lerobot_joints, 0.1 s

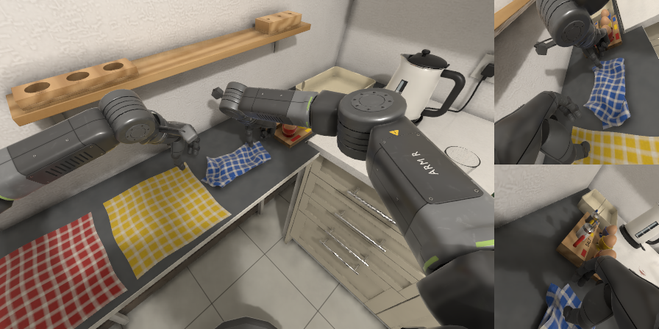R joints 89 13 -104 58 60 -86 107, 634 -165 30, 0 1 -100, 54 -84 -1, 42, tips 15 18 124, 24 75 125, 6 75 125, -10 40 66, -21 39 60. L joints 78 33 -75 101 58 -70 39, 518 56 101, 0 0 -100, -87 49 0, 42, tips 15 -18 124, 24 -75 125, 6 -75 125, -10 -40 66, -21 -39 60. Torso joints 331. Base. Head -11 46. Camera 81 -16 521, 67 -14 -73, -20 -98 0
{"right_j1.pos": 88.9, "right_j2.pos": 13.1, "right_j3.pos": -103.6, "right_j4.pos": 57.6, "right_j5.pos": 60.1, "right_j6.pos": -86.3, "right_j7.pos": 107.1, "right_grip.pos": 44, "right_thumb_x.pos": 15.1, "right_thumb_y.pos": 18.1, "right_thumb_z.pos": 124.4, "right_index_x.pos": 23.6, "right_index_y.pos": 75.3, "right_index_z.pos": 125.5, "right_middle_x.pos": 5.9, "right_middle_y.pos": 75.2, "right_middle_z.pos": 125.2, "right_ring_x.pos": -10.1, "right_ring_y.pos": 39.7, "right_ring_z.pos": 66.1, "right_little_x.pos": -21.1, "right_little_y.pos": 38.9, "right_little_z.pos": 59.6, "left_j1.pos": 78.1, "left_j2.pos": 33.1, "left_j3.pos": -75.3, "left_j4.pos": 101.4, "left_j5.pos": 58.4, "left_j6.pos": -69.8, "left_j7.pos": 39.0, "left_grip.pos": 44, "left_thumb_x.pos": 15.1, "left_thumb_y.pos": -18.2, "left_thumb_z.pos": 124.3, "left_index_x.pos": 23.6, "left_index_y.pos": -75.4, "left_index_z.pos": 125.2, "left_middle_x.pos": 6.0, "left_middle_y.pos": -75.2, "left_middle_z.pos": 125.2, "left_ring_x.pos": -9.9, "left_ring_y.pos": -40.2, "left_ring_z.pos": 66.4, "left_little_x.pos": -21.3, "left_little_y.pos": -39.4, "left_little_z.pos": 59.9, "t1.pos": 331.0, "forward.pos": 0.0, "left.pos": 0.0, "turn_left.pos": 0.0, "pan.pos": -11.4, "tilt.pos": 45.9}

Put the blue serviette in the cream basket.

{"right_j1.pos": 88.0, "right_j2.pos": 12.9, "right_j3.pos": -103.6, "right_j4.pos": 57.3, "right_j5.pos": 59.6, "right_j6.pos": -85.7, "right_j7.pos": 107.4, "right_grip.pos": 44, "right_thumb_x.pos": 15.1, "right_thumb_y.pos": 17.6, "right_thumb_z.pos": 124.3, "right_index_x.pos": 24.3, "right_index_y.pos": 75.1, "right_index_z.pos": 125.5, "right_middle_x.pos": 5.9, "right_middle_y.pos": 74.9, "right_middle_z.pos": 125.2, "right_ring_x.pos": -10.2, "right_ring_y.pos": 39.9, "right_ring_z.pos": 66.7, "right_little_x.pos": -21.5, "right_little_y.pos": 39.0, "right_little_z.pos": 59.9, "left_j1.pos": 78.1, "left_j2.pos": 33.1, "left_j3.pos": -75.3, "left_j4.pos": 101.4, "left_j5.pos": 58.4, "left_j6.pos": -69.7, "left_j7.pos": 38.9, "left_grip.pos": 44, "left_thumb_x.pos": 14.9, "left_thumb_y.pos": -18.4, "left_thumb_z.pos": 124.4, "left_index_x.pos": 23.6, "left_index_y.pos": -75.1, "left_index_z.pos": 125.3, "left_middle_x.pos": 6.0, "left_middle_y.pos": -74.9, "left_middle_z.pos": 124.6, "left_ring_x.pos": -10.0, "left_ring_y.pos": -40.3, "left_ring_z.pos": 65.9, "left_little_x.pos": -21.0, "left_little_y.pos": -39.4, "left_little_z.pos": 60.1, "t1.pos": 331.1, "forward.pos": 0.0, "left.pos": 0.2, "turn_left.pos": 0.0, "pan.pos": -11.5, "tilt.pos": 46.0}
